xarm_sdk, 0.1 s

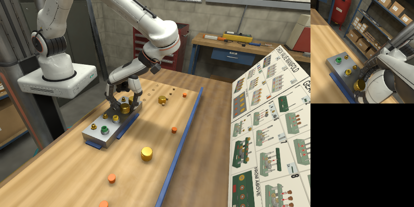R 517 -240 81, 0 0 -100, -100 -7 0, 39, tips 21 36 177, 34 96 178, 9 96 178, -13 57 89, -31 57 78. Base. Camera 694 -722 454, -10 81 -58, 99 16 6
arm.set_servo_cartesian([516.8, -239.9, 80.6, -179.8, 0.1, -86.2])
arm.set_gripper_position(241)
arm.move_thumb(21.4, 36.3, 176.6)
arm.move_index(33.8, 96.0, 177.5)
arm.move_middle(9.2, 96.4, 177.9)
arm.move_ring(-13.3, 57.2, 88.6)
arm.move_little(-31.1, 56.6, 77.8)
base.move(0.0, 0.0, 0.0)

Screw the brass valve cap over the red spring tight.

arm.set_servo_cartesian([516.0, -239.0, 80.8, -180.3, 0.0, -58.9])
arm.set_gripper_position(244)
arm.move_thumb(21.6, 36.7, 176.6)
arm.move_index(33.7, 97.0, 177.5)
arm.move_middle(9.3, 96.5, 177.8)
arm.move_ring(-14.1, 57.9, 91.5)
arm.move_little(-30.6, 56.7, 79.8)
